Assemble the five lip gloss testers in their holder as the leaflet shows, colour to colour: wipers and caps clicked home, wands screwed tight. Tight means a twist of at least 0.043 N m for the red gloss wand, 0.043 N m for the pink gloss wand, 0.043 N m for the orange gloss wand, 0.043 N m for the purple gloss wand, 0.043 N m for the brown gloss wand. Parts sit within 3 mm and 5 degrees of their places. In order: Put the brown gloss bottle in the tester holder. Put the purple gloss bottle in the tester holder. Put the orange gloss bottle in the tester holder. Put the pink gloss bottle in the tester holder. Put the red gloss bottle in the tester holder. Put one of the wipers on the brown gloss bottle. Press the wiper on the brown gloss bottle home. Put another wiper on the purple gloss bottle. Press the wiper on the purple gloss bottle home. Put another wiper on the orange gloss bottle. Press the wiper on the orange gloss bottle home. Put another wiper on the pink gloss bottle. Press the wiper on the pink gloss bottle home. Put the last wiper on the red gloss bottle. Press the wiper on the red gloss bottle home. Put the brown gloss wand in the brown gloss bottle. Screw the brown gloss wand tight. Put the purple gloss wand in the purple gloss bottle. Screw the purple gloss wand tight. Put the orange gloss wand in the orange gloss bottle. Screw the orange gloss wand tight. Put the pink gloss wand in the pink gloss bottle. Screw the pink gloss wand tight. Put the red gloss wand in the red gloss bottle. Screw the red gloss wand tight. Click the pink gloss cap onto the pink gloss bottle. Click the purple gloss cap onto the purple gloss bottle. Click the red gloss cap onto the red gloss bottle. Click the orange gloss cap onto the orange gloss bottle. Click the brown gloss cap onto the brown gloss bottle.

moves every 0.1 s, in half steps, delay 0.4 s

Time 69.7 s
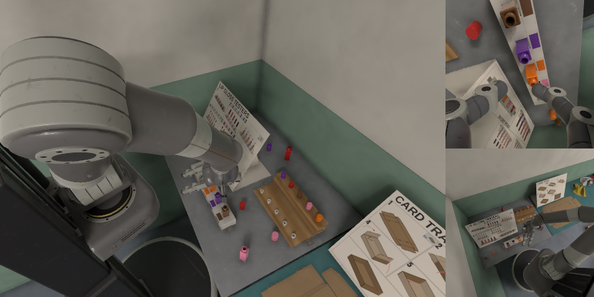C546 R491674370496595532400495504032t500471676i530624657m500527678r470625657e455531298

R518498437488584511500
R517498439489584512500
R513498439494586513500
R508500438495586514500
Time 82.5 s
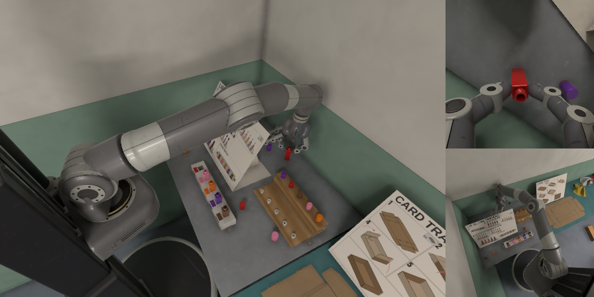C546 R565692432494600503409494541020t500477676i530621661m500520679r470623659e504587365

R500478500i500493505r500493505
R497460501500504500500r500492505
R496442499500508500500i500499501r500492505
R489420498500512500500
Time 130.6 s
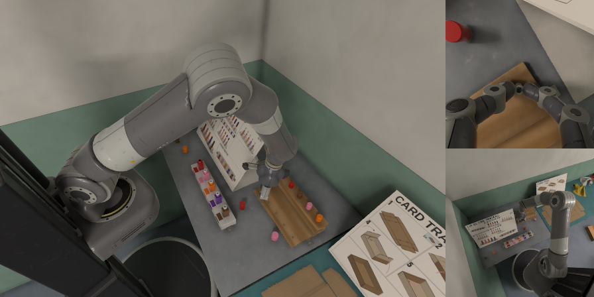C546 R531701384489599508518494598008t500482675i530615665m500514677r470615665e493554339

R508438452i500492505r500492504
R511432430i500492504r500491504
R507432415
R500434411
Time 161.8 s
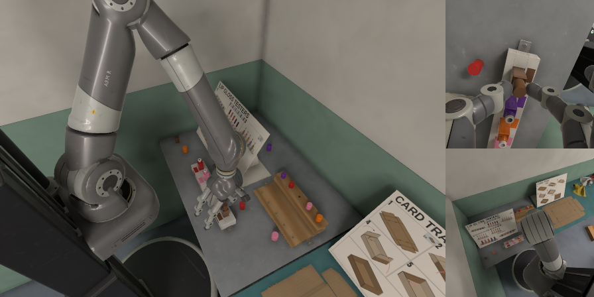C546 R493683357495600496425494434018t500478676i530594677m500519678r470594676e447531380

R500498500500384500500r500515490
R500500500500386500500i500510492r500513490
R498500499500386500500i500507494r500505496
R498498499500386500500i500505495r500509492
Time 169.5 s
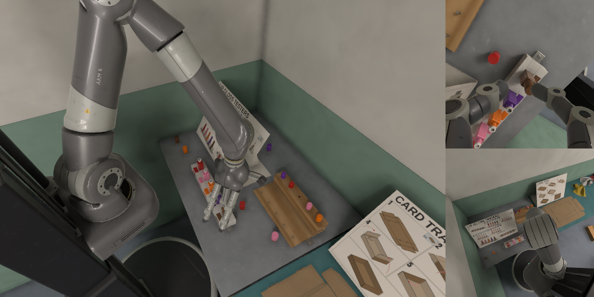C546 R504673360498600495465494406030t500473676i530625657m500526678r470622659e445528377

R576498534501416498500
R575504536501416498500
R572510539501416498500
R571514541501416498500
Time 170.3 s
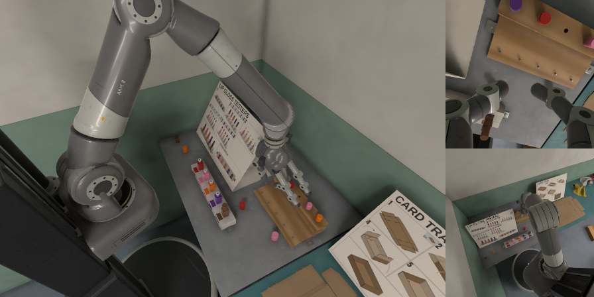C546 R538671376505600496582494443030t500473676i530625657m500526678r470622659e464536373

R522524549503448499500
R509516540501464498500
R500508524501480498500
R499502509
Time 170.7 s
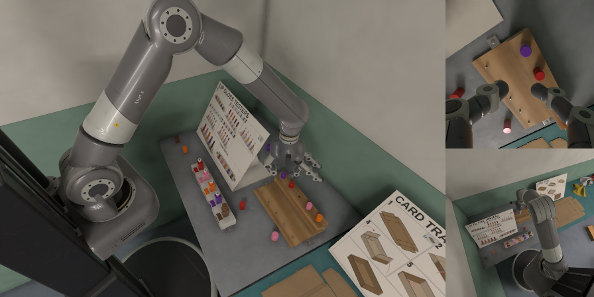C546 R551677389506600500600494506030t500473676i530625657m500526678r470622659e475543372

R497502501500500500500
hold
hold
R500508500
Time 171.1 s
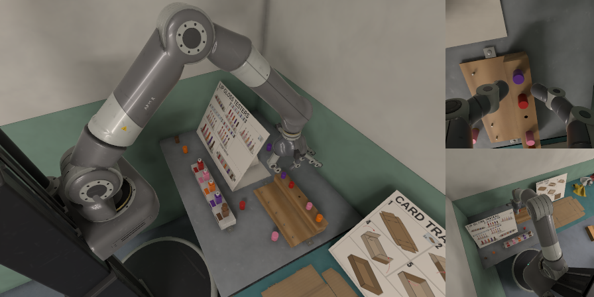C546 R552680394506600501597494524030t500473676i530625657m500526678r470622659e477546372

R501522498t500502500m500498500r500502498
R500536500t500503499i500499501m500496499
R500540500t500502500i500501500m500499500
R500528500500498500500t500505500m500495500r500503497
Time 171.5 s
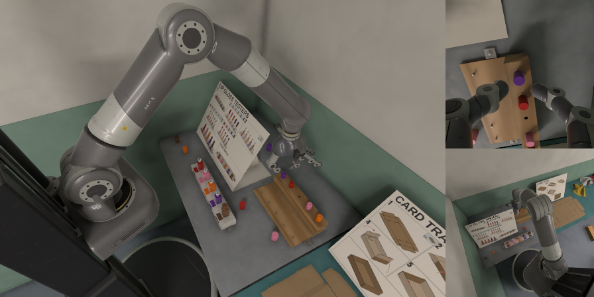C546 R552680394506600501597494523030t500473676i530625657m500526678r470622659e477546373

R500512500501496498500t500505500
R500500500501498498500t500505500i500499501m500495500
R499498497500502500500t500505500m500495500
R501500498500504500500t500505500m500495500
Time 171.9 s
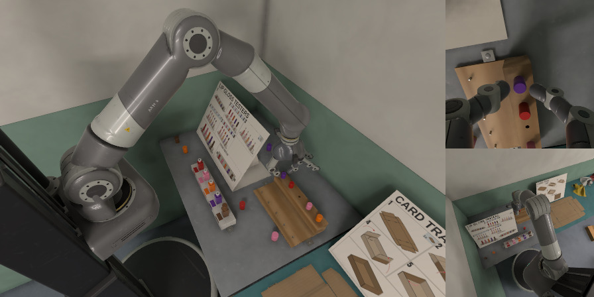C546 R552688394505600501597494524025t500475676i530626656m500523678r470621660e480550374

R500500500t500503499m500496498r500503497
Rt500506497i500497503m500490496r500500499
Rt500509496i500492507m500485494r500496503
Ri500491508r500494505
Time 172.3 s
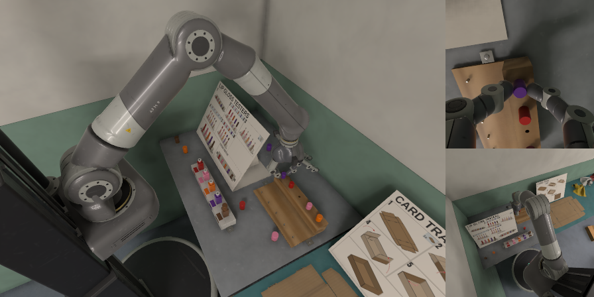C546 R552688394506600502597494524016t500480676i530624657m500519678r470621660e480550374

R500494500t500509496i500491507m500485494r500495504
R500484500t500509497i500492506r500496503
R500472500i500493505
R500464500i500494504r500497502
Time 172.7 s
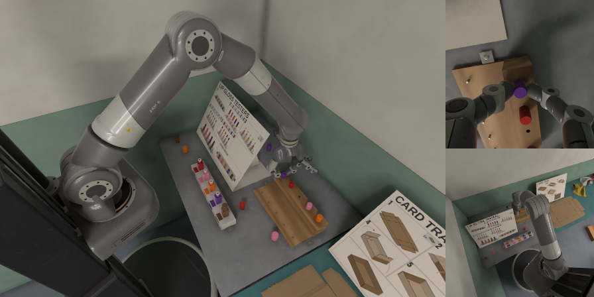C546 R552688394506600502597494523014t500481676i530620662m500518678r470615665e480550374

R500454500
R500444500i500497502
R500440500i500497502r500499500
R500438500
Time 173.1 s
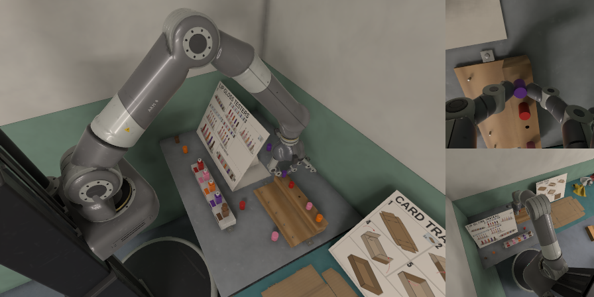C546 R552684394506600502597494523014t500481676i530610669m500518678r470610669e478547373

R500452490499488502500r500497502
R498472474499472502500r500494503
R493478449500458500500
R488470429500448500500
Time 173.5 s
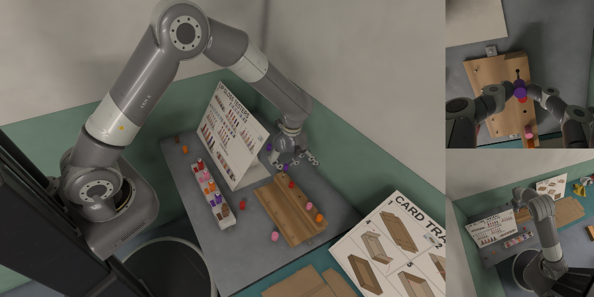C546 R552671394506600502597493523014t500481676i530606672m500518678r470607671e472541370

R477464417500440500500r500496502
R469464414499436502500r500495502
R458466419499432502500
R448470426499428502500
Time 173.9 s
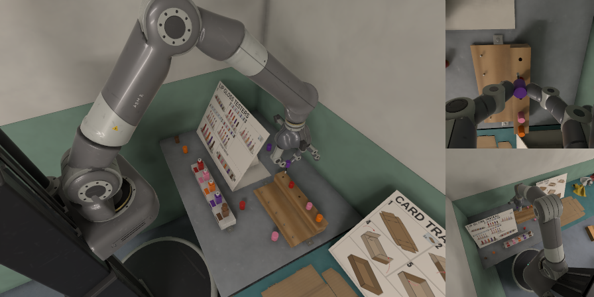C546 R551664386506600503588493546014t500481676i530605672m500518678r470601674e470535361

R435476442499428502500r500498501
R428484461499430502500
R420494480499430502500
R410502494499428502500
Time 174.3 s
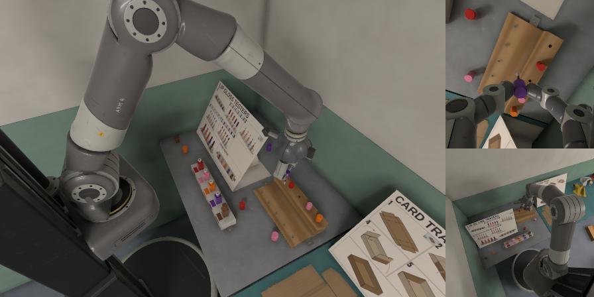C546 R544656368504600505554493584014t500481676i530605672m500518678r470596676e462527347

R404512510499432502500
R403518522499436502500
R404526532499442502500
R403530536501446503500
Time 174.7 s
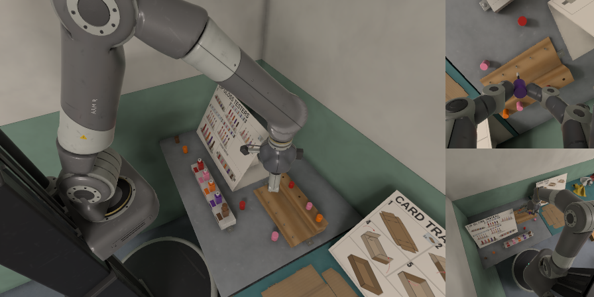C546 R527654360501600506503494600014t500481676i530605672m500518678r470595676e450521340

R409532535501454503500
R419532530499462502500
R436528520499470502500
R453522509502480501500
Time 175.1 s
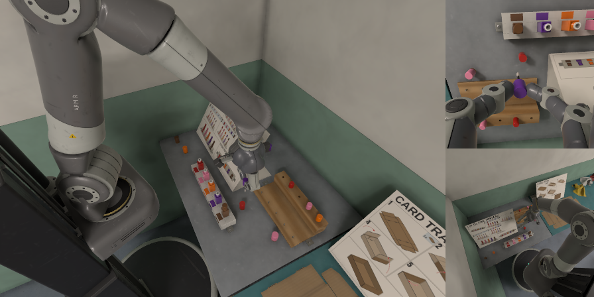C546 R505658365498600506456494590014t500481676i530605672m500518678r470594676e441518340

R473512504502490501500
R490504500
hold
hold
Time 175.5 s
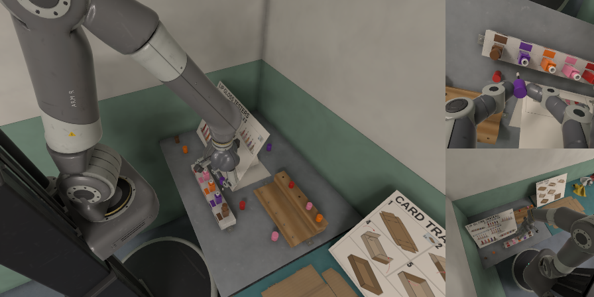C546 R489665371496600504433494574014t500481676i530605672m500518678r470595676e438517342

R498508499
R497520498503500499500
R498540499
R500554500
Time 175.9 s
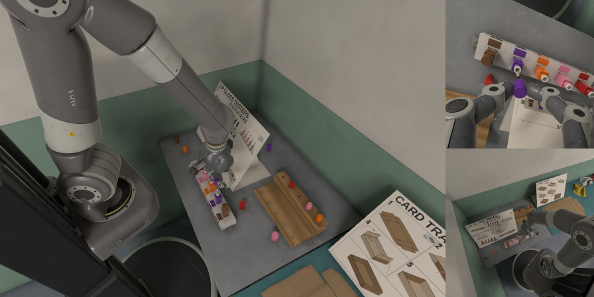C546 R487666371496600504431494572014t500481676i530605672m500518678r470595676e438517342

R500550500
R500540500
R498530499
R500524500
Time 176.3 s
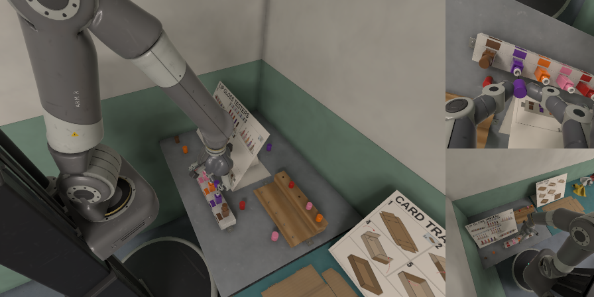C546 R486672370496600506431493572014t500481676i530605672m500518678r470594676e446519343

R500520500
R500518500
R500516500
hold
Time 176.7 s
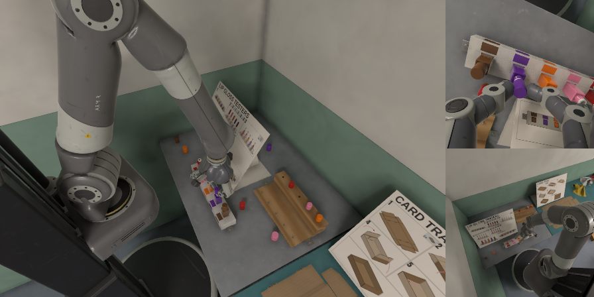C546 R486681370496600506431493572014t500481676i530605672m500518678r470594676e454523345

hold
hold
hold
R500496500
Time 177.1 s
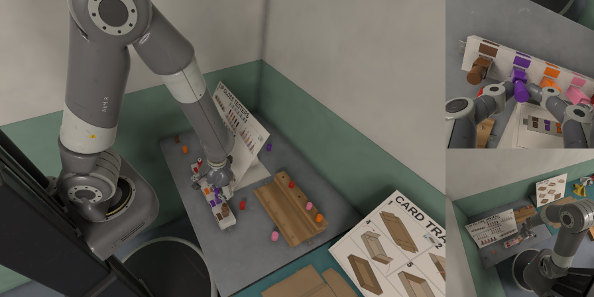C546 R486684370496600506431493572012t500482675i530605672m500517677r470594676e457524346

R500490500
R500482500
R500474500
R500470500
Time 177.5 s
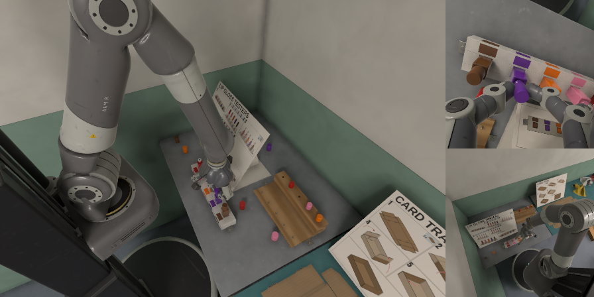C546 R486683370496600506431493572013t500482675i530605672m500518677r470594676e456523345

R500466500
R502464501
R502464501499496502500
R503472499497480508500
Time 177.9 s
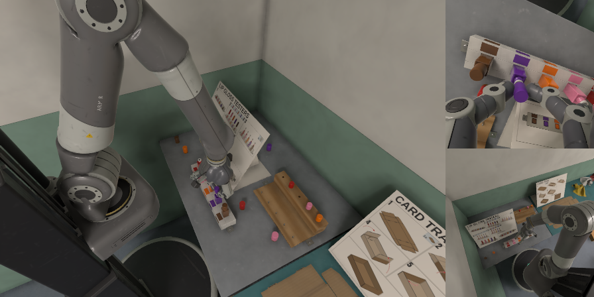C546 R486678370496600506431493572013t500481676i530605672m500518677r470594676e451521344

R503482499497464512500
R504490501497460512500
R504492501495466511500
R502496501496482507500
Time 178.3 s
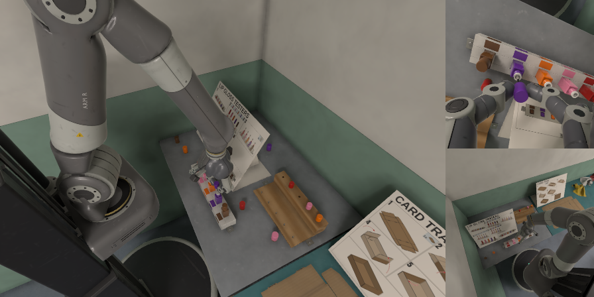C546 R486671371495600505429493570013t500481676i530605672m500518677r470594676e444519342

hold
hold
hold
R497504501501500496500
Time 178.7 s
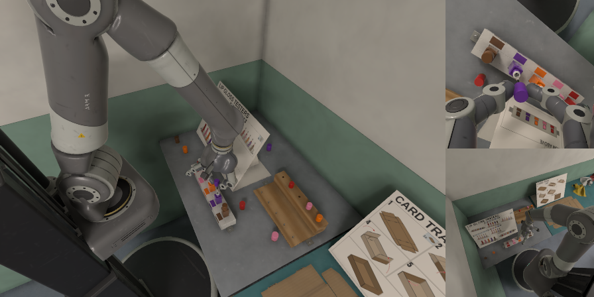C546 R487669370486599499414488549013t500481676i530605672m500518677r470594676e447520343

R497510501500500493500
R497514501
R500516500
R500510500
